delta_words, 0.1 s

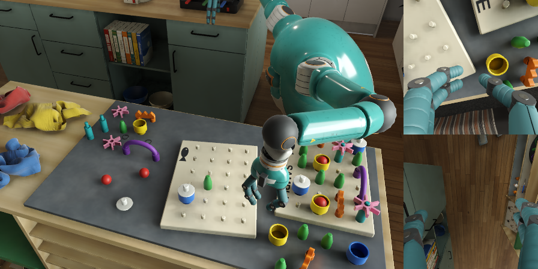R 50 603 1562, 0 100 -1, -27 -1 -96, 126, tips 0 -75 146, 12 74 147, -12 74 147. L 142 680 535, -4 100 4, 79 6 -61, 23, tips 0 21 145, 12 -19 147, -12 -19 147. Base. Camera 1661, -1 65 76, 100 2 0

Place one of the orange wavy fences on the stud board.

R right 0 L right 36 down 3 near 36 ccw 2 open 1t500500500i500500500m500500500
